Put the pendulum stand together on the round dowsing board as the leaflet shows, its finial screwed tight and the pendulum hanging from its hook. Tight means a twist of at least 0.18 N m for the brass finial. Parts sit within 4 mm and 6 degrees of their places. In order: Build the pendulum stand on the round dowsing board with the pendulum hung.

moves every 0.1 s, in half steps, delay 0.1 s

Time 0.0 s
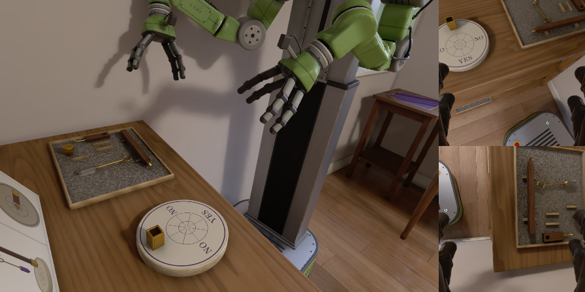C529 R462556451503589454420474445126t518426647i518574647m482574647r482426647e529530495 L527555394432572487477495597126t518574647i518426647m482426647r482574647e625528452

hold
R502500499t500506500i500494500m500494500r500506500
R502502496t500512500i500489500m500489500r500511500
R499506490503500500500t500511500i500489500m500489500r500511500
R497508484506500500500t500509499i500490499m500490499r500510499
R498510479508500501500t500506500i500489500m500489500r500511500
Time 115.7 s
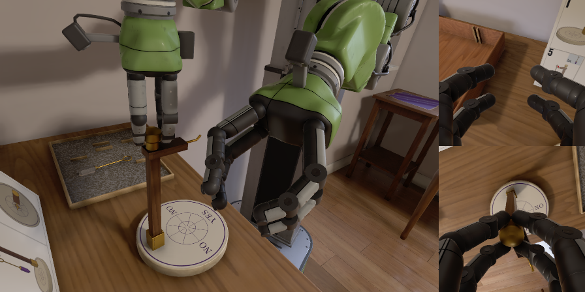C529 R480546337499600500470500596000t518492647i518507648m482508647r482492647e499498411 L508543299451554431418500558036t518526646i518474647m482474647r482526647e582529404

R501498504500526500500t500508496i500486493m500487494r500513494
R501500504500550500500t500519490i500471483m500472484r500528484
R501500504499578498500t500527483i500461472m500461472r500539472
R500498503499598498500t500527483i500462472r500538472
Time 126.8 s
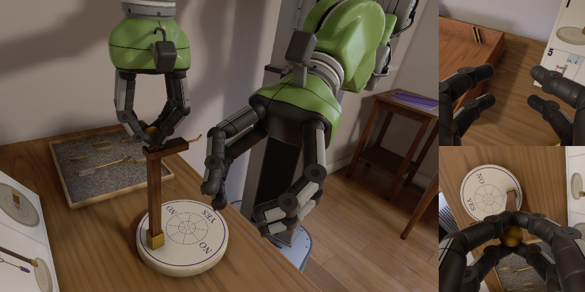C529 R480546337500600500408500461000t519494645i518505645m482506646r482495645e499479413 L508543299451554431418500558036t518526646i518474647m482474647r482526647e581529404

R501498504t500480502i500520502m500520501r500480502
Rt500482502r500480502
Rt500492500r500490501
Rt500498500r500497500
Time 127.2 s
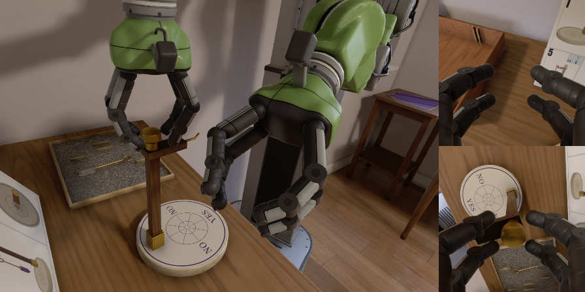C529 R480546337500600500408500461035t519473647i518524647m482524647r482474647e499479413 L508543300451554431418500558036t518526646i518474647m482474647r482526647e581529404

Rt500501500
hold
hold
hold
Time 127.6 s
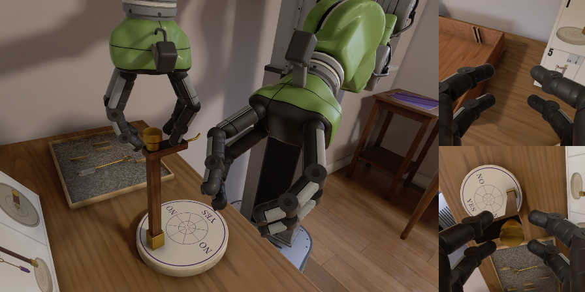C529 R480546337500600500408500461035t519474647i518525647m482525647r482474647e499479413 L508543299451554431418500558036t518526646i518474647m482474647r482526647e581529404

hold
R499498508
R496498514e497514505
R493500519
R492500522502502499500
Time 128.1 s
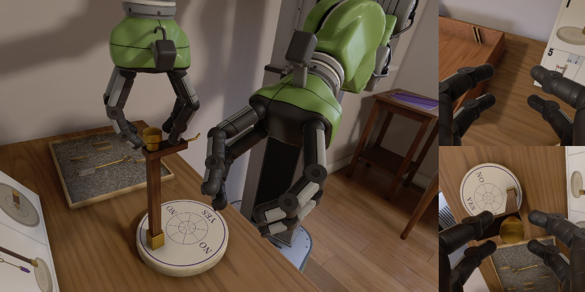C529 R480546339500600500408500461035t519474647i518525647m482525647r482474647e499481415 L508543299451554431418500558036t518526646i518474647m482474647r482526647e581530404

R494498521
R494498515
R498500510
hold
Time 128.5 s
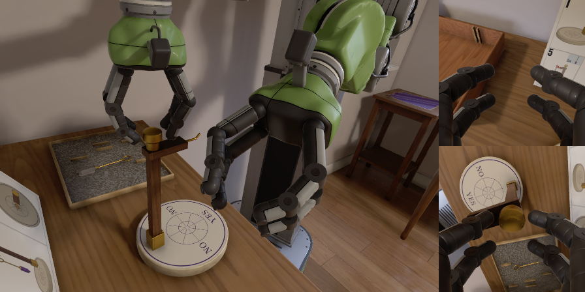C529 R478546342500600500408500462035t519474647i518525647m482525647r482474647e499482416 L508543300451554431418500558036t518526646i518474647m482474647r482526647e581530404

hold
R500498503t500503500i500497500m500497500r500503500
Rt500505500i500495500m500495500r500505500
Rt500505500i500495500m500495500r500505500
Rt500505500i500495500m500495500r500505500
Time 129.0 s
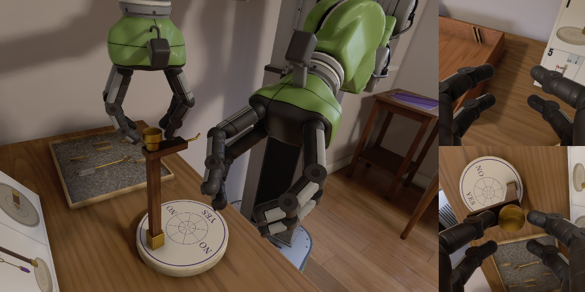C529 R478546342500600501408500462028t519478647i518522647m482522647r482477647e499482416 L508543299451554431418500558036t518526646i518474647m482474647r482526647e581530404

Rt500505500i500495500m500495500r500505500
Rt500501500i500499500m500495500r500505500
Rm500495500r500505500
Ri500500499m500495500r500505500
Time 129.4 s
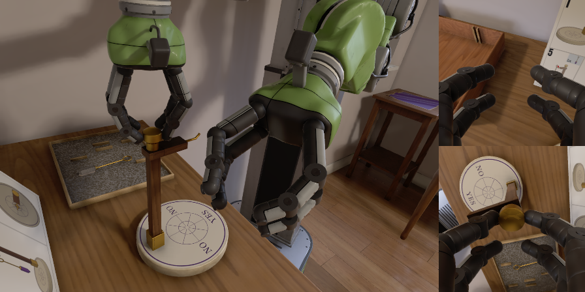C529 R478546342500600501408500462024t519480647i518520647m482516647r482483647e499482416 L508543300451554431418500558036t518526646i518474647m482474647r482526647e581530404

Rm500495500r500505500
Rm500495500r500505500
Rm500495500r500505500
Rm500495500r500505500
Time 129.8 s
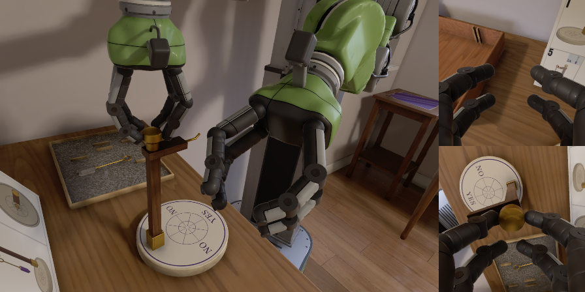C529 R478546342500600501408500462025t519480647i518521647m482511647r482489647e499482416 L508543299451554431418500558036t518526646i518474647m482474647r482526647e581530404

Rm500495500r500505500
Rt500501500m500498500
Rt500512496i500485495m500486493r500514493
Rt500522491i500470487m500473483r500527483
